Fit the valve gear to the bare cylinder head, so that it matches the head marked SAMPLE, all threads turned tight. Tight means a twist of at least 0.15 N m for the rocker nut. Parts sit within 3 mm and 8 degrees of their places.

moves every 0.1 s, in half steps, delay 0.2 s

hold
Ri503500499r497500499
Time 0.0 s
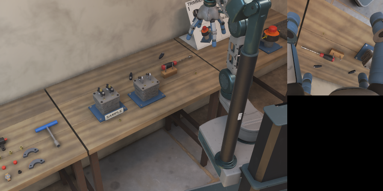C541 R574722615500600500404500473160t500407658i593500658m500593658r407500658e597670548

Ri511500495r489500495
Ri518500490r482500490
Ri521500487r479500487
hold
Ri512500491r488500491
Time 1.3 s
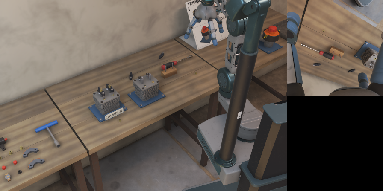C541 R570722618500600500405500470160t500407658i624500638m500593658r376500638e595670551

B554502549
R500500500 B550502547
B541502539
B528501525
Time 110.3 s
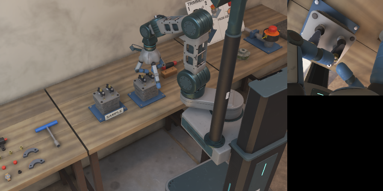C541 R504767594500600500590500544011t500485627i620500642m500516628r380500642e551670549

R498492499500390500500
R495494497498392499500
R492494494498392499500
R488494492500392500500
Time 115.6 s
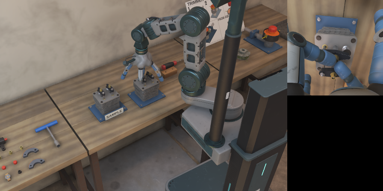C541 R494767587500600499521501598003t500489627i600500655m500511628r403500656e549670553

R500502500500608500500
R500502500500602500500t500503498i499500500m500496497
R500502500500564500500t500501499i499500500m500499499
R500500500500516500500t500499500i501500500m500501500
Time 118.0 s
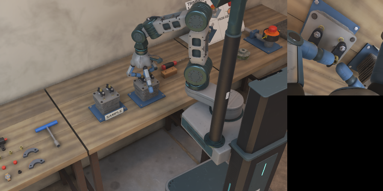C541 R494768587500600500411500455011t500485627i624500638m500515627r376500639e555670564

R500498500500392500500
R500498500500392500500
R500500500500392500500
R502502501500392500500t500505500m500495500
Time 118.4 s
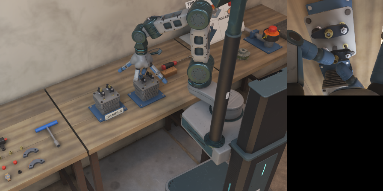C541 R494768587500600500471500404011t500485627i624500638m500515627r376500639e556670568

R500500500500392500500
R500500500500398500500t500505500m500495500
R500502500500436500500t500500499m500495500
Rt500501498m500498498
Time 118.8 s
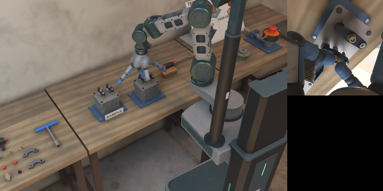C541 R494768587500600500549500413004t500489628i624500638m500512628r376500639e557671572

R500502500500498500500t500502498i498500502m500497497r502500502
Rt500503498i495500504r505500504
R500502500500508500500t500503498i493500506m500497497r507500506
R500500500500548500500i493500506m500496496r507500505
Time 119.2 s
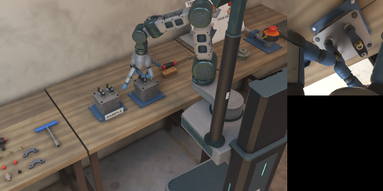C541 R494768587500600501572500430003t500488627i624500638m500511628r376500639e557671573

R500500500500590500500t500504497i493500505m500495496r507500505
R500500500500610500500i493500505r507500505
R500500500500614500500i493500505r507500505e493498478
R500500500500614500500i493500505r507500505
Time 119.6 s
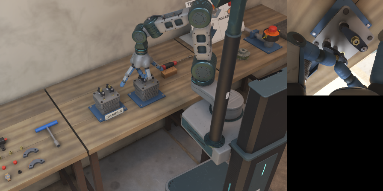C541 R494768587500600500545500410003t500489627i615500646m500511627r385500645e557671572

R500500500500614500500i493500505r507500504
R500500500500612500500i496500502r507500504
R501500498500612500500i499500500r506500503
R501500498500614500500i501500499r506500503
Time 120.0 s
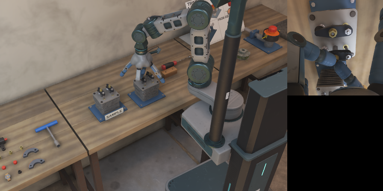C541 R494768587500600500463500407003t500489627i607500652m500511628r393500651e556670568

R501500498500614500500i497500502r505500502
R500502500500612500500i495500503r504500502
R500502500500612500500i496500502
R500500500498614499500i499500500
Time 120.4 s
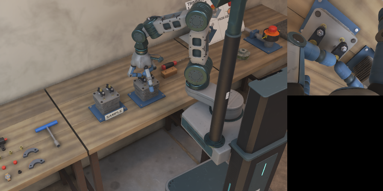C541 R494768587500600500406500465003t500489627i605500652m500511628r400500655e555670564

R500500500498614499500i499500500
R500502500500612500500i498500501
R500502500500612500500i497500501
R500502500500614500500
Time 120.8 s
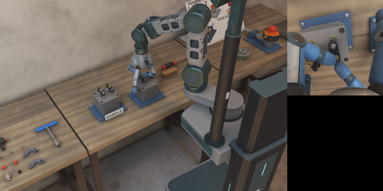C541 R494768587500600499407501537003t500489627i601500654m500511628r403500656e552670560

R500502500501614498500i497500501
R500502500500612500500
R500500500500606500500t500503498i499500500m500496497
R500500500500568500500t500501499i501500500m500499499
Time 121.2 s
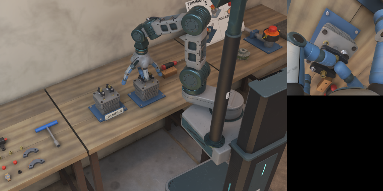C541 R494768587500600500475500597003t500489627i598500655m500511628r403500656e550670556

R500500500500516500500t500499500m500501500
R500500500500456500500t500496500m500503500
R500498500500410500500m500504500
R500498500500390500500i508500495m500503500r491500495
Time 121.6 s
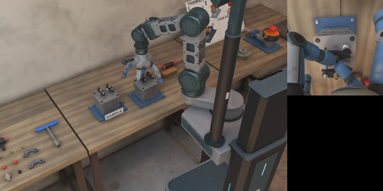C541 R494768587500600499524501597003t500489627i598500655m500511628r403500656e549670553

R500500500500386500500i515500491r483500490
R500500500500386500500i517500489r482500489
R500500500500386500500i513500491r484500489e507498514
R502500501500386500500i511500492r489500491
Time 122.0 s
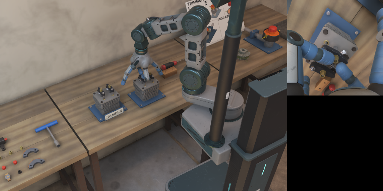C541 R494767587500600500462501593010t500485628i603500653m500515628r398500654e551670557

R500500500500388500500i508500494r493500494
R499500502500388500500i505500495r496500496
R500500500500388500500
R500500500500386500500r498500499
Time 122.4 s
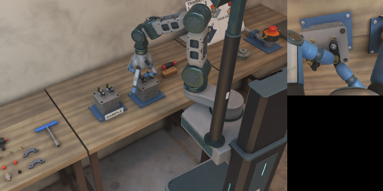C541 R494768587500600500403500524011t500485628i621500641m500515628r379500640e553670561

R500500500500386500500
R500500500500388500500
R500500500500388500500
R502500501500388500500
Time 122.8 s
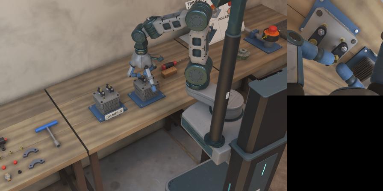C541 R494768587500600500418500443011t500485628i623500639m500515628r376500638e555670565

R502500501500388500500
R500500500500386500500
R500500500500386500500t500505500m500495500
R500500500500388500500
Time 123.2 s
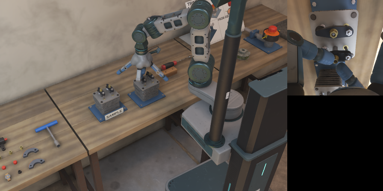C541 R494768587500600500486500401011t500485628i623500639m500515628r376500638e556670569

R500500500500396500500t500505500m500495500
R500500500500434500500t500505500m500495500
R501502498500474500500t500501499m500499499
Rt500502497i499500501m500496496r502500502
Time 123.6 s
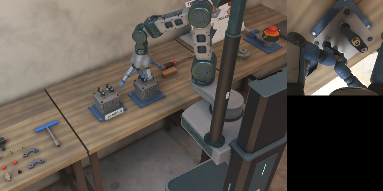C541 R494768587500600500563500422003t500489628i623500639m500511628r376500638e557671572

Rt500503495i495500504m500494493r506500505
R500502500500510500500i493500506m500494495r507500506
R500502500500548500500i493500506m500495495r507500506
R500502500500590500500i493500505r507500505
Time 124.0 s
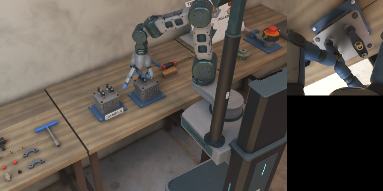C541 R494768587500600500572500430003t500489628i622500640m500511628r378500640e557671573

R500500500500610500500i493500505m500495496r507500505
R500500500500614500500t500503498i493500505r507500505e493498478
R500500500500614500500i493500505r507500505
R500500500500614500500i493500505r507500505
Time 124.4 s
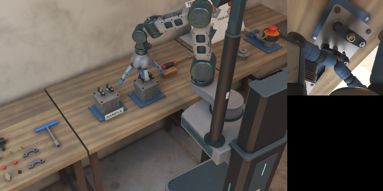C541 R494768587500600500525500403002t500490627i613500647m500511627r387500647e557671571

R500502500500614500500
R500502500501614498500i499500500r501500500
R500502500500612500500i504500498r497500498
R500502500500612500500i503500498r498500498
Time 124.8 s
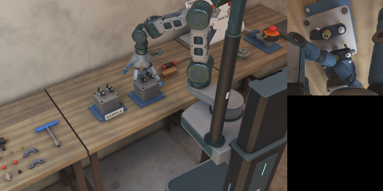C541 R494768587500600500445500417002t500490627i605500653m500510627r394500653e555670567

R500502500500614500500i499500500r502500501
R500502500498614499500i499500500
R500502500500612500500i498500501r505500503
R500502500500612500500i495500503
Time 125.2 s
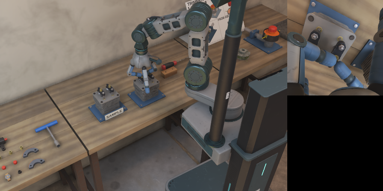C541 R494768587500600500401500485002t500490627i607500651m500510627r394500652e554670563

R500502500500614500500
R500502500500614500500
R500502500500612500500
R500502500500612500500
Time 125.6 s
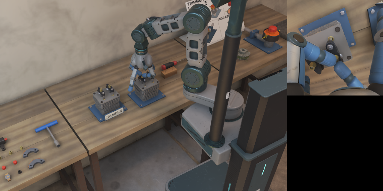C541 R494768587500600500423500564002t500490627i603500654m500510627r398500654e552670559

R500502500500614500500
R500502500500606500500t500502498m500497497
R500500500500566500500t500501499m500499499
R500500500500516500500t500499500m500501500
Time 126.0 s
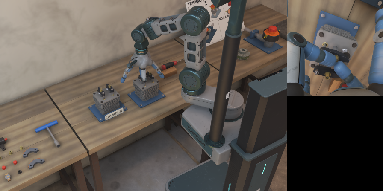C541 R494768587500600500496500600002t500490627i601500655m500510627r398500654e550670555

R500500500500458500500t500496500m500503500
R500498500500412500500m500504500
R500498500500390500500i507500496r494500496
R500500500500386500500i513500492r487500492
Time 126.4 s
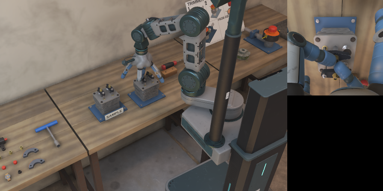C541 R494768587500600499512501599004t500488627i601500655m500511627r398500654e549670554

R500500500500386500500i513500492r483500488
R500500500500386500500i510500493
R500500500500386500500i507500494r492500493
R500500500500386500500i506500495r494500495
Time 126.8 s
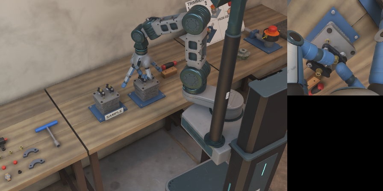C541 R494768587500600500436500576010t500486627i612500648m500515627r387500647e552670558

R499500502498386499500i507500494r495500496
R500500500498388499500i506500495e504500515
R500500500500388500500
R500500500500386500500
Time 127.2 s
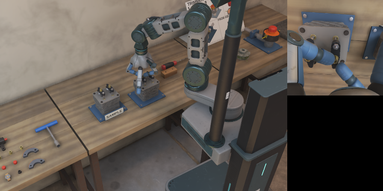C541 R494768587501600500400501503010t500486627i620500642m500515627r378500640e554670563

R502500501500386500500
R502500501500388500500
R500500500500388500500
R500500500500388500500
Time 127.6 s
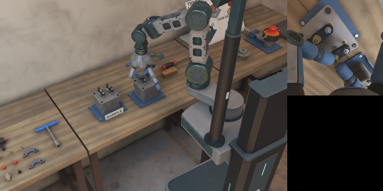C541 R494768587501600500431501427010t500486627i624500639m500515627r376500639e555670566

R500500500500388500500
R500500500500386500500t500505500m500495500
R500500500500386500500
R500500500500396500500t500505500m500495500
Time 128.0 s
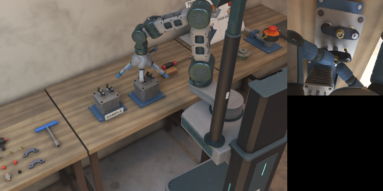C541 R494768587500600501507501400010t500486627i624500639m500515627r376500639e556670570

R501500498500434500500t500500501m500498500
Rt500501498m500498498
R500502500i497500502m500497497r503500502
Rt500502498i495500504m500498497r505500504
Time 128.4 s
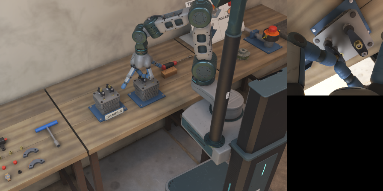C541 R494768587500600501570500429002t500490628i624500639m500511628r376500639e557671572

R500500500500508500500t500503498i493500506m500497497r507500506
R500500500500546500500i493500505r507500505
R500500500500588500500t500503498i493500505m500496497r507500505
R500500500500610500500t500504497i493500505m500495496r507500505
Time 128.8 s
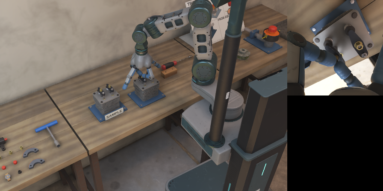C541 R494768587500600501570500428002t500489627i619500642m500510627r381500642e557671572

R500500500500614500500i493500505r507500505
R500500500500614500500i493500505r507500505e493498478
R500500500500614500500i493500504r507500504
R500502500500614500500i493500504r507500504
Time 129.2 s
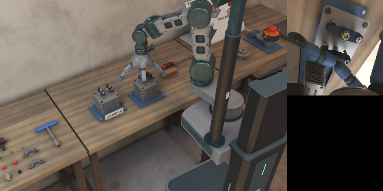C541 R494768587500600500504500400002t500490627i610500649m500511627r390500649e556670570

R500502500500612500500i494500503r506500503
R500500500500612500500i494500503r506500503
R500502500500614500500
R500502500500614500500
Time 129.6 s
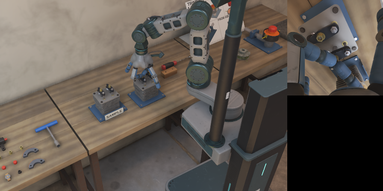C541 R494768587500600500436500423002t500490627i603500653m500511627r397500653e555670566

R500502500500612500500
R500502500498612499500
R500502500498614499500
R500502500500614500500
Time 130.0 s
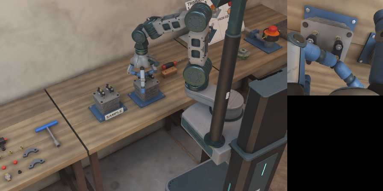C541 R494768587500600500400500506002t500490627i599500655m500511627r401500655e554670562

R500502500500614500500
R500502500500612500500
R500502500500612500500
R500502500500614500500
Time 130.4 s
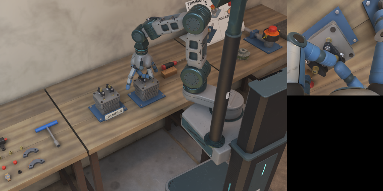C541 R494768587500600500438500578002t500490627i599500655m500511627r401500655e552670558

R500502500500606500500t500503498i499500500m500496497r501500500
R500500500500566500500t500501499m500499499
R500500500500516500500t500499500i501500500m500501500r499500500
R500500500500458500500t500496500i501500500m500503500r499500500
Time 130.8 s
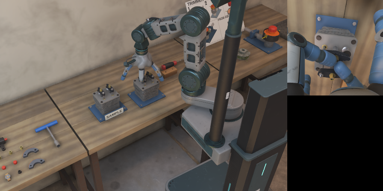C541 R494768587500600500515500599002t500490627i598500655m500511627r402500655e549670554

R500500500500412500500m500504500
R502498501500390500500t500497500i507500496r493500496
R502498501500386500500i515500491r485500491
R500500500500386500500t500499500i515500491r483500490
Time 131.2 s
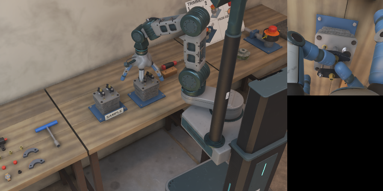C541 R494768587500600500493500600007t500487627i599500655m500513627r401500655e550670555

R500500500500386500500i514500490r484500489
R500500500500386500500i512500491r489500491
R500500500500386500500i509500493r493500494
R500500500500386500500r496500496
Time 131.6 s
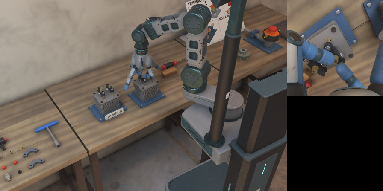C541 R494768587500600500421500561010t500485627i614500646m500515627r384500645e552670559

R500500500500388500500i502500498
R500500500500388500500i501500499
R500500500500388500500r499500499
R500500500500386500500e502500511
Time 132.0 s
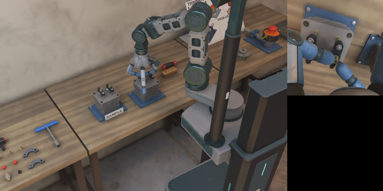C541 R494768587500600500402500482011t500485627i623500639m500515627r377500639e554670564

R500500500500386500500
R500500500500388500500
R502500501500388500500
R500500500502388501500
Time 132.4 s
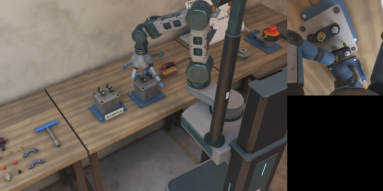C541 R494768587500600500448500415011t500485627i624500639m500515627r376500638e555670567

R500500500502386501500t500505500m500495500
R500500500500386500500
R500500500500394500500t500505500m500495500
R500500500500434500500t500500499m500495500
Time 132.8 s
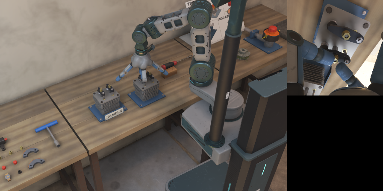C541 R494768587500600501528501404008t500486627i624500639m500514627r376500638e557670571

R500502500500476500500t500501499m500499499
R500502500t500502498i499500501m500498497r502500501
Ri496500503m500498497r504500504
R500500500500510500500i495500505r507500506
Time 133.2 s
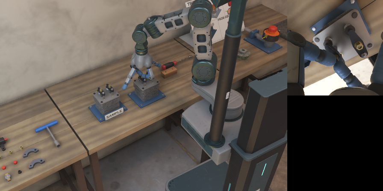C541 R494768587500600500572500430002t500489628i624500639m500510628r376500638e557671572

R500500500500548500500t500503498i493500506m500496497r507500505
R500500500500588500500i493500505r507500505
R500500500500610500500i494500505m500495496r507500505
R500500500500614500500i493500505r507500505
